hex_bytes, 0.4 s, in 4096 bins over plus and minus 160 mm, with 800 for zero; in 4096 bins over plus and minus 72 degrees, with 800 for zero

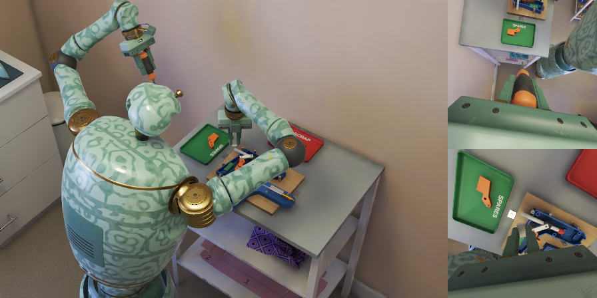R 32 1419 1483, 0 100 0, 100 0 3, 15. L -267 1258 1673, 32 90 -29, -67 0 -74, 31. Base. Camera 1514, 0 70 71, 100 0 0

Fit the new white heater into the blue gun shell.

6F5A108008037F4CA7FFF800800800800800800FFF800800800
